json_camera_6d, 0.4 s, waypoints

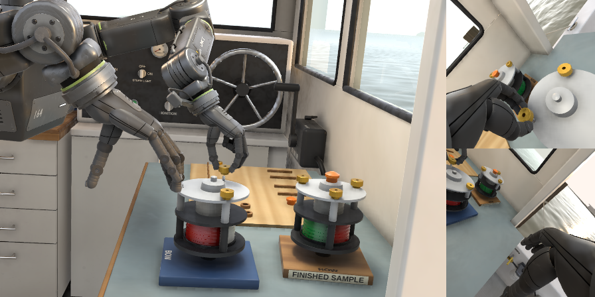R -111 39 670, -7 97 23, 97 1 24, 81, tips 13 -10 103, 18 89 104, 3 90 105, -11 90 102, -24 88 86. L 2 33 1072, -7 97 23, -97 -12 21, 18, tips 13 -25 104, 20 -56 105, 6 -55 105, -9 -35 47, -18 -35 43. Base. Camera 467, 7 -97 -23
{"right": {"position": [-0.111, 0.039, 0.670], "rotation": [-0.225, -0.243, 0.943, 0.972, 0.013, 0.236], "gripper": 0.081, "thumb": [0.013, -0.010, 0.103], "index": [0.018, 0.089, 0.104], "middle": [0.003, 0.090, 0.105], "ring": [-0.011, 0.090, 0.102], "little": [-0.024, 0.088, 0.086]}, "left": {"position": [0.002, 0.033, 1.072], "rotation": [-0.234, 0.210, -0.949, -0.970, -0.121, 0.212], "gripper": 0.018, "thumb": [0.013, -0.025, 0.104], "index": [0.020, -0.056, 0.105], "middle": [0.006, -0.055, 0.105], "ring": [-0.009, -0.035, 0.047], "little": [-0.018, -0.035, 0.043]}, "base": [0.000, 0.000, 0.000]}

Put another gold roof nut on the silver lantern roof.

{"right": {"position": [-0.111, 0.039, 0.670], "rotation": [-0.225, -0.243, 0.944, 0.972, 0.013, 0.236], "gripper": 0.081, "thumb": [0.013, -0.010, 0.103], "index": [0.018, 0.089, 0.104], "middle": [0.003, 0.090, 0.105], "ring": [-0.011, 0.090, 0.102], "little": [-0.024, 0.088, 0.086]}, "left": {"position": [0.002, 0.039, 1.074], "rotation": [-0.549, 0.152, -0.822, -0.833, -0.179, 0.523], "gripper": 0.003, "thumb": [0.014, -0.035, 0.101], "index": [0.019, -0.052, 0.104], "middle": [0.005, -0.051, 0.103], "ring": [-0.009, -0.036, 0.047], "little": [-0.018, -0.035, 0.043]}, "base": [0.000, 0.000, 0.000]}
